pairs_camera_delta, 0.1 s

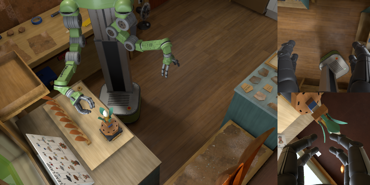R -312 107 1551, 79 61 -9, 58 -78 -26, 27, tips 18 -22 146, 18 21 147, -18 21 146, -18 -21 146. L 251 -176 1895, 24 66 71, -70 63 -35, 126, tips 18 74 147, 18 -74 147, -18 -74 147, -18 74 147. Base. Camera 1540, -6 -60 -80

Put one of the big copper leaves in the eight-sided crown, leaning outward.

R: position x=-39 y=-24 z=+37 rotation rx=-1.5 ry=+1.9 rz=+0.4 grip=+4 thumb thumb_x=+0 thumb_y=-1 thumb_z=+0 index index_x=+0 index_y=+2 index_z=+0 middle middle_x=+0 middle_y=+2 middle_z=+0 ring ring_x=+0 ring_y=-2 ring_z=+0 | L: position x=+0 y=+0 z=+0 rotation rx=+0.0 ry=+0.1 rz=+0.0 | base forward=+0 left=+0 turn_left=+0.0
